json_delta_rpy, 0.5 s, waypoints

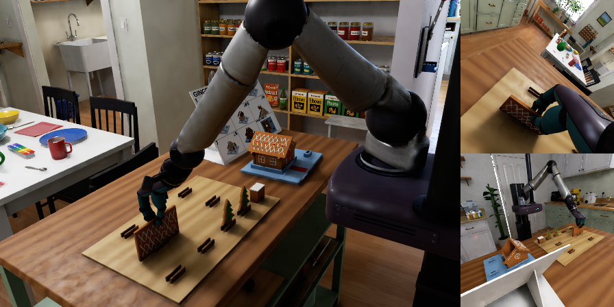R 546 250 89, 0 0 -100, 100 1 0, 3, tips 15 38 124, 24 56 125, 6 56 125, -10 38 60, -21 39 54. Base. Camera -75 803 629, 52 -75 -41, -83 -55 -4

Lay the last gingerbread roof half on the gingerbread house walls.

{"arm": {"position": {"x": -1.6, "y": -19.6, "z": 31.6}, "rotation": {"roll": -0.1, "pitch": 0.9, "yaw": 3.1}, "grip": 0.00, "thumb": {"thumb_x": 0.8, "thumb_y": 10.6, "thumb_z": -3.6}, "index": {"index_x": -1.1, "index_y": -4.6, "index_z": -1.7}, "middle": {"middle_x": -0.2, "middle_y": -5.3, "middle_z": -2.7}, "ring": {"ring_x": -0.3, "ring_y": -0.4, "ring_z": -0.9}, "little": {"little_x": 0.3, "little_y": 0.1, "little_z": 0.7}}, "base": {"forward": 0.0, "left": 0.2, "turn_left": 0.0}}
